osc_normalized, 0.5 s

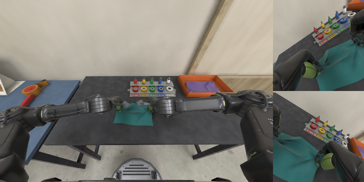R 419 -79 900, 0 15 -99, 100 -5 0, 0, tips 16 40 123, 18 55 124, 7 45 62, -10 43 56, -22 42 51. L 420 97 901, -1 -15 -99, -100 7 0, 0, tips 15 -38 125, 16 -53 126, 6 -45 63, -11 -43 56, -22 -42 51. Base. Head 0 46. Camera 104 0 1396, 69 0 -72, 0 -100 0

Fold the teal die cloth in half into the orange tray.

[0.000, -0.004, 0.048, 0.000, 0.000, 0.000, 1.00, 0.000, 0.000, 0.000, 0.000, 0.000, 0.000, 0.000, 0.000, 0.000, 0.000, 0.000, 0.000, 0.000, 0.000, 0.000, 0.006, 0.005, 0.052, 0.000, 0.000, 0.000, 0.99, 0.000, 0.000, 0.000, 0.000, 0.000, 0.000, 0.000, 0.000, 0.000, 0.000, 0.000, 0.000, 0.000, 0.000, 0.000, 0.000, 0.000, 0.000, 0.000, 0.000]
